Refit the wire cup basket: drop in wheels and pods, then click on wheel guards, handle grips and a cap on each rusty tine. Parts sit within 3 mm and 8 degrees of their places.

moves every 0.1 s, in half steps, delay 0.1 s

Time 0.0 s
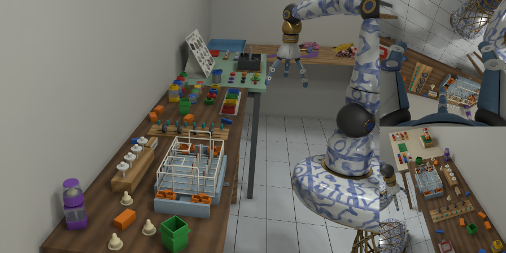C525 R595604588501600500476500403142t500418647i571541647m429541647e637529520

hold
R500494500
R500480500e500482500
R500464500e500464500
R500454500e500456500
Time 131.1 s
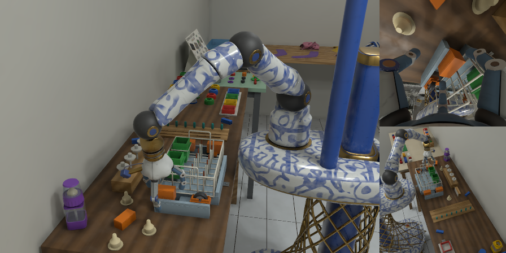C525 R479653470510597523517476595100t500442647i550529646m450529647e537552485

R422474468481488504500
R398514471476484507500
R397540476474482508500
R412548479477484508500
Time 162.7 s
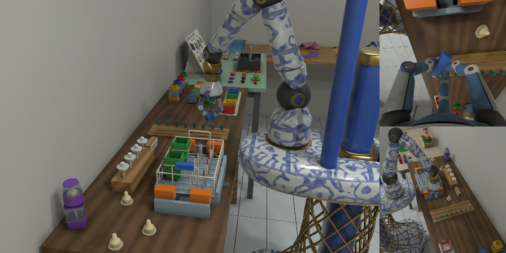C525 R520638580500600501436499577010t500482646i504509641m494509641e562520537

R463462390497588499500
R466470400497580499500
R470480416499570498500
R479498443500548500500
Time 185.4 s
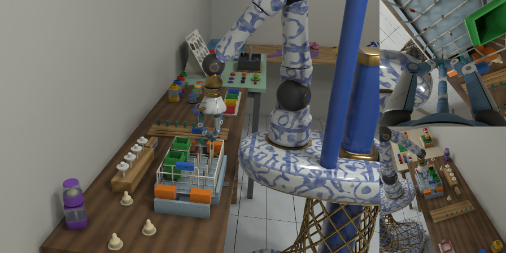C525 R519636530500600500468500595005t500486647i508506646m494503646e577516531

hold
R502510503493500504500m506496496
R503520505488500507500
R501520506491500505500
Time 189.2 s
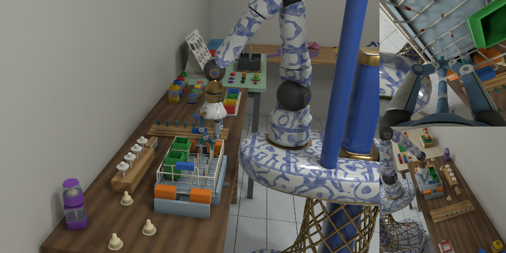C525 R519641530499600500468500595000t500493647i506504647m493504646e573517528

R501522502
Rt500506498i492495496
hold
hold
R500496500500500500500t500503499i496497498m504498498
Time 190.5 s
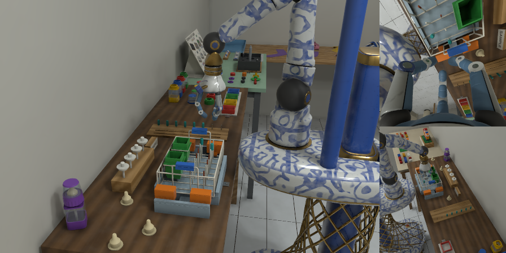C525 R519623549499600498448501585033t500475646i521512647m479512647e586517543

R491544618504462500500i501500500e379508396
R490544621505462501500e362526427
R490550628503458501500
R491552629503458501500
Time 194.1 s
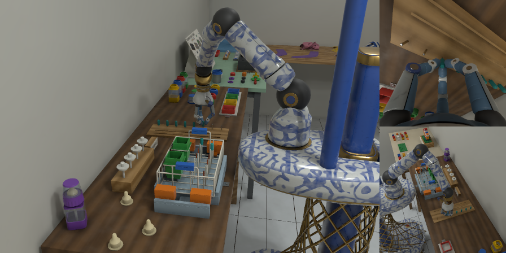C525 R514661621500600500402500519006t500487647i510507647m493504646e531545563

R499412487e525458456
R501406458t500509496i488491493m509495495
R502412427t500510495i487490492m510495494
R504434401t500511495i485489491m512494493
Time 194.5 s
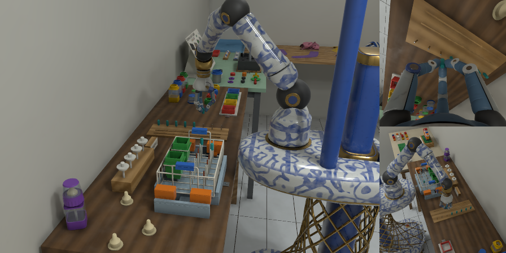C525 R514640612500600501402500519006t500487646i510507647m493504646e541532550

R504458385
R503472376m511494493
R504476373499500498500
R505478375
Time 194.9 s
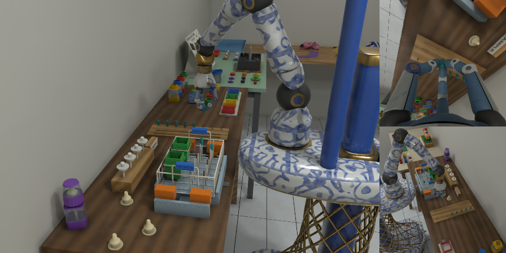C525 R514633590500600501402500520005t500487647i509506647m493504645e552524538

R505478375
R505478375
R505478375t500512494m510495494
R505478375
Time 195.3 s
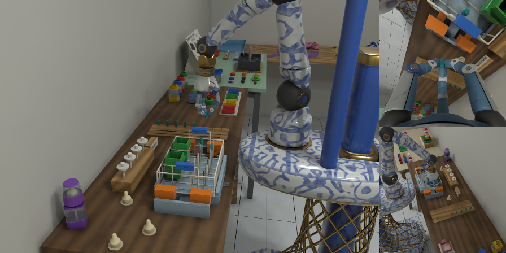C525 R515628560500600501402500520005t500487647i509506647m493503645e576517535

R504478373
R505478375
R505480375
R505492375i486488490m510496494
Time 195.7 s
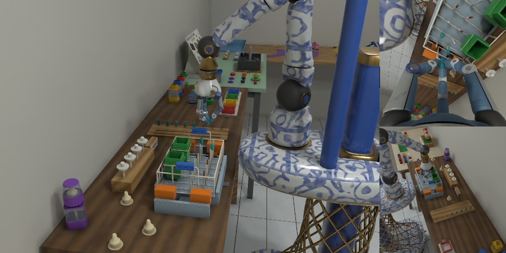C525 R515623533500600502402500520005t500487647i509506647m493504645e584516537

R506512381
R504542410
R503564445
R501564474
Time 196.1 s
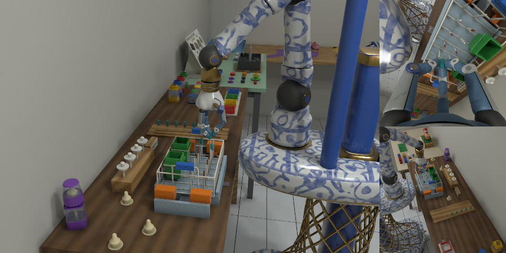C525 R516631514500600501402500520005t500487647i509506647m494504645e577517529

R501550490
R502526499m509495495
R500508500t500510494i488489491m507497496
Rt500509496i490490493m505498498
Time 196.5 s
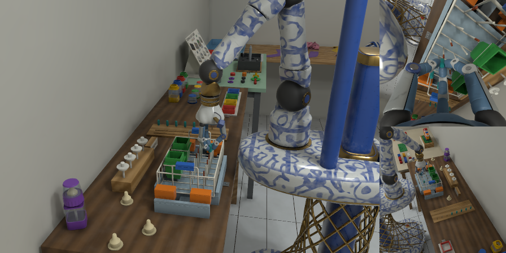C525 R516637513500600501402500520006t500487647i509506647m493504646e572518525

hold
hold
hold
R498506501493500499500
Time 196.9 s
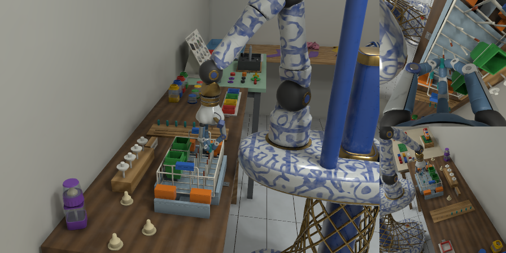C525 R516637513500600500402500520006t500486647i509506647m492504646e572518525

R494512501488500500500
R494516501491500500500
R498518501e486504483
R500522500
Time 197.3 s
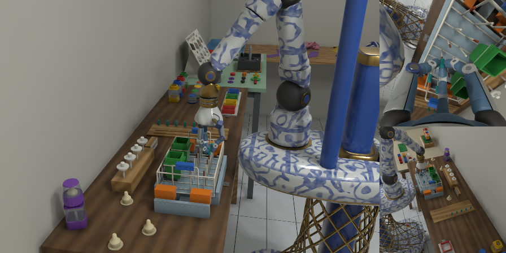C525 R515641513500600494402501520006t500487647i509506647m492504646e570518524

R500524500
R501516502
hold
hold
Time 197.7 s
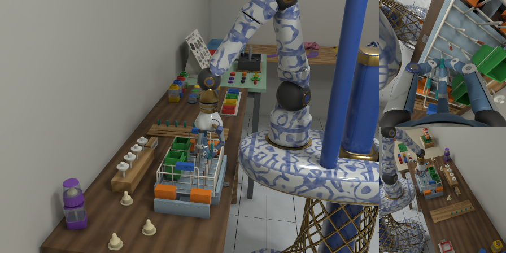C525 R515644513500600495402501519006t500487647i509506647m493504646e567519521

hold
Rt500507497i492492495m505497498
Rt500502499i497497498m502499499
Rt500499500i501500500m499500500
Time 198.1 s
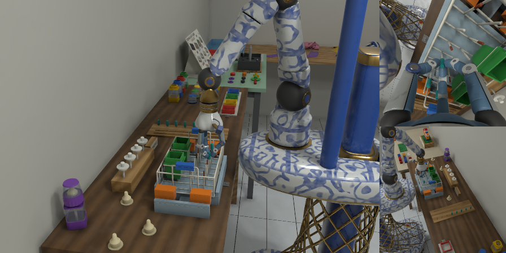C525 R515644513500600495402501519007t500486647i510506647m492504647e567519521

Rt500499500i501501500m499501500
Rt500498500i501501500m498501500
Rt500498500i502501500m498502500
Rt500495500i505502500m494504500
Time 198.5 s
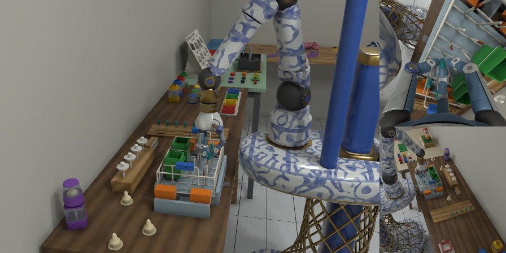C525 R515644513500600495402501520011t500484647i511508647m491505647e567519521

Ri505502499m493504500
Rt500498499
hold
hold
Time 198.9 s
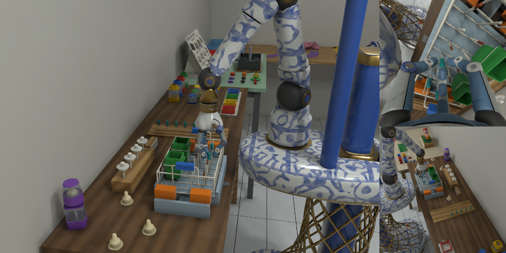C525 R515644513500600495402501520022t500480646i516510646m484509647e567519521

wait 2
R501484497506500499500t500504500i496497500m505498500
R502470496512500500500
R503478498t500504500i496497500m505497500
R502492499t500504500i496498500m505497500
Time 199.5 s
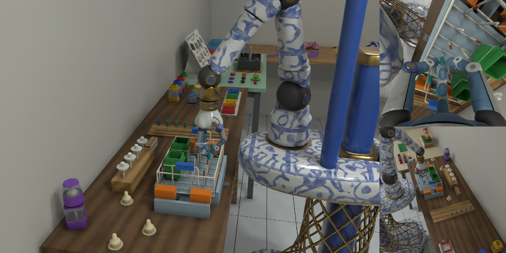C525 R515641512500600499402500520017t500483646i514508647m487508647e570518522

Rt500504500i496498500m505497500
Rt500504500i495498500m505497500
Rt500504501i495497500m505497500
Rt500504501i495497500m504497500
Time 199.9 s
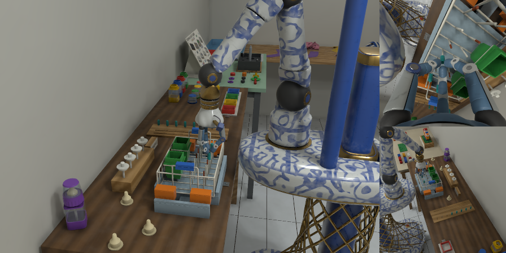C525 R516640512500600500402500520006t500488646i510506647m492505647e571518523

Rt500505500i495497500m503498499
R500502500t500503499i498499499
R500508500t500505497i493496496m507496496
R501516502t500505497
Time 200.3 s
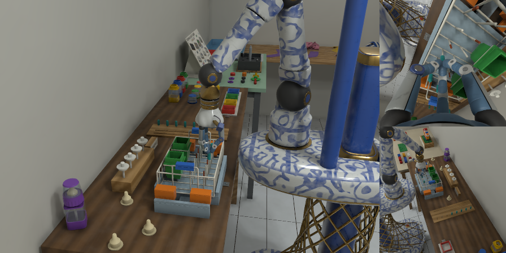C525 R515640512500600500402500520000t500491647i507504648m494503648e570518522

R501520502t500505498
R501522502t500507497i491495495m510494495
R501522502
hold
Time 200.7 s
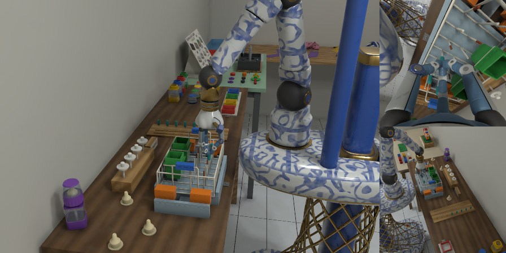C525 R515642512499600499402500520000t500492647i506503647m495503647e569518521

hold
R501498502t500504498i493497497m507496496
R499470503500498500500t500495499i502502499m497501498
R497434515t500486500i513508500m486507499
R496412534t500483500i516509500m483510500
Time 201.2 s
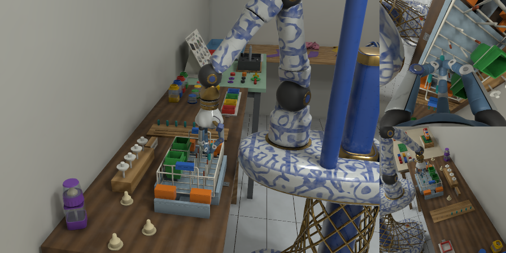C525 R515637513500600499402500519002t500489646i507504646m494504646e575517527

R491434574
R486466609i507504500
R484498626
R486518630
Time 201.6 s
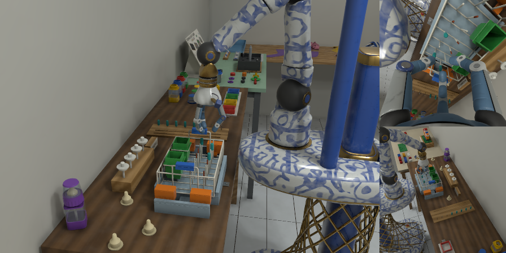C525 R514626527499600499402500519034t500474646i521512646m479513647e580516534

R485526631
R484526633
R484526633
R484526633e410526496
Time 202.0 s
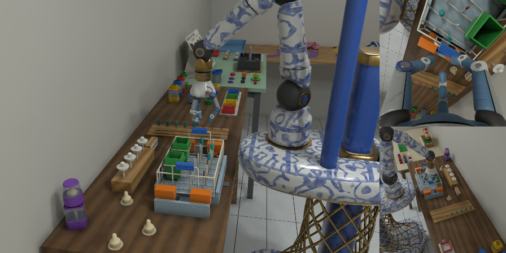C525 R510631559500600498402500519036t500474646i522513646m478513647e566519531

R484526633e406532512
R486526632
R487526634
R486528632503500501500
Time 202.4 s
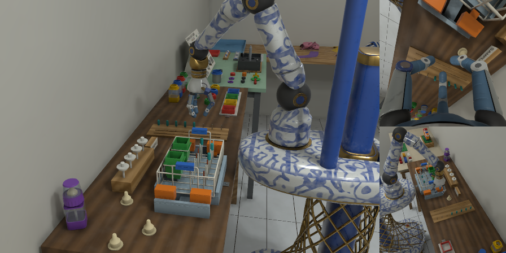C525 R507636587500600498402501519036t500474646i522513646m478513647e546527538

R486532632
R487538627
R489554603
R492568576
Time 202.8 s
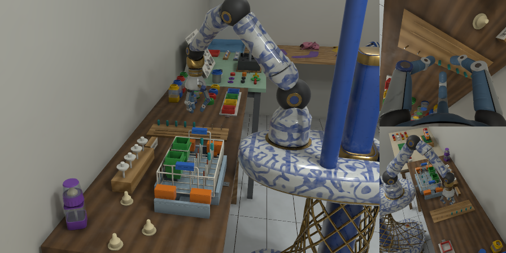C525 R505642612501600499402501519036t500474646i522513646m478513647e536536551

R495564544504500502500e468546537
R498550517
R501528502
R502510499
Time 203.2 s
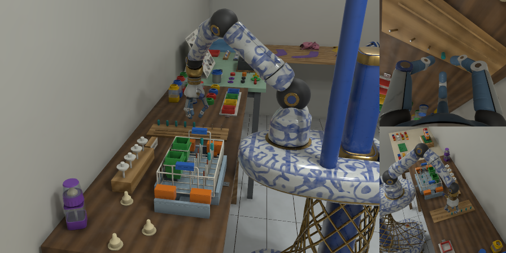C525 R504655622500600500402500518036t500474646i522513646m478513647e529546561

hold
hold
hold
R497516502t500505500i496498500m505497499
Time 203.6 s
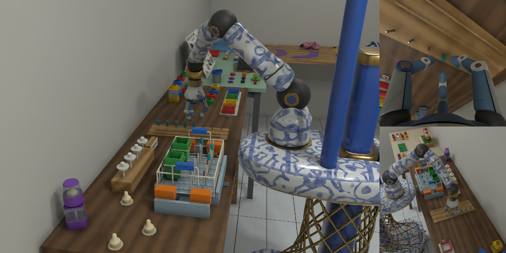C525 R504657622500600500402500519036t500474646i522513646m478513647e529546561

R495532503
R497536502t500505500i496498500m505497500
R500530500500502500500t500505500i496498500m504497500
R502518499t500505500i496498500m504498500
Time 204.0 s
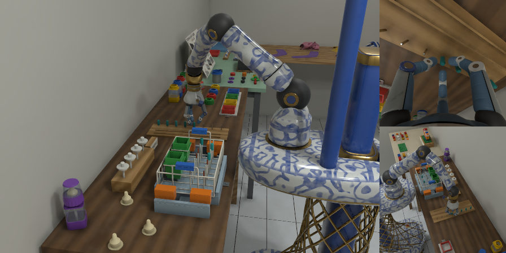C525 R503663623500600500402500519024t500480646i518510646m483510647e526550563

R500506500t500505500i496498500m504497500
Rt500505500i496498500m504498500
Rt500505500i496497500m504497500
Rt500505500i496497500m504497500
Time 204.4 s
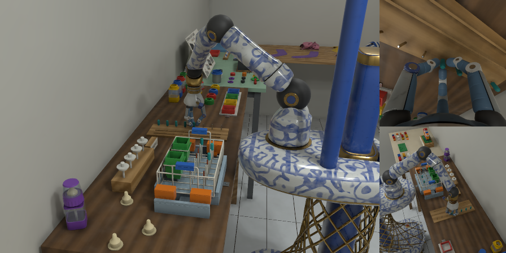C525 R503664623500600500402500519013t500486647i513508647m488507647e526550563

Rt500499500i496497500m505497500
Rt500499500i500500499m505498500
Rm505498500
Rt500503499i497498499m502499499
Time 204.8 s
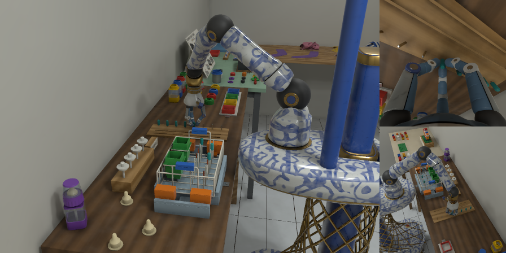C525 R503664623500600500402500519010t500486647i512507647m491505647e526550563

Rt500507497i491495496m507496495
Rt500507497i490494496m507496495
Rt500508497i490494495m508496495
R500496500t500508496i490493494m508496495
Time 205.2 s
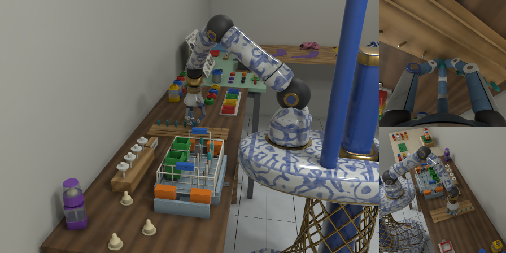C525 R503664623500600500402500519007t500487647i511507647m493504646e526550563

R500476500
R499450498
R501422493
R500404479
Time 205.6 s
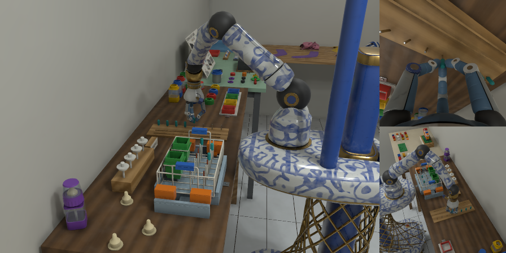C525 R503654622500600500402500519006t500487647i511507646m493503646e529545560

R504404447t500508496i489492494
R508416413t500509496i488492493m509495495e548436422
R512440387t500510495i487491492m511495494e554440416
R513464373t500511494i486490491e561446421
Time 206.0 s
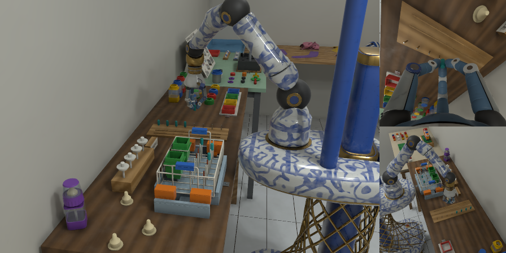C525 R505636605499600501402499519006t500487647i510507646m494503646e540531545

R513476369e567454432
R512478367
R512478364
R513478366
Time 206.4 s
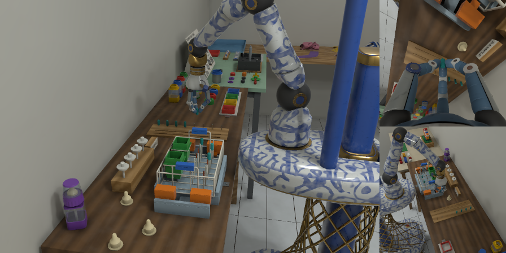C525 R507631577499600501402499520005t500488646i510507646m494504646e557522532

R513478366
R513478366
R513478366
R514478368
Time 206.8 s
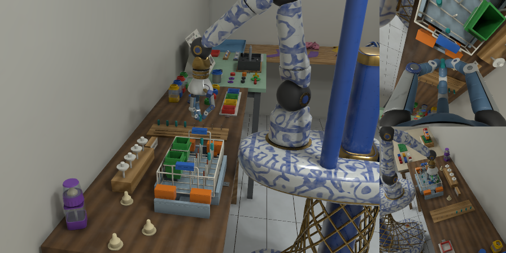C525 R509627552499600501402499520005t500488646i510507646m494504646e571517531

R513478366t500510495i486489490m509494494
R515480365
R513488366496498498500
R513504373
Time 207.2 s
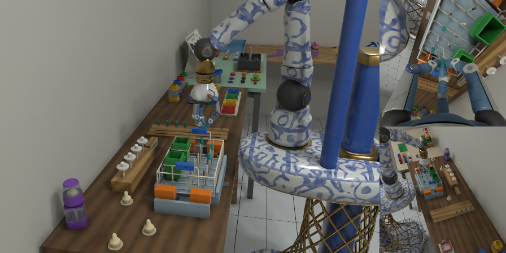C525 R512623520500600501402500519005t500487646i510507646m494503645e580516533

R511538397
R507566432
R504568466i487489491m509495495
R500554488
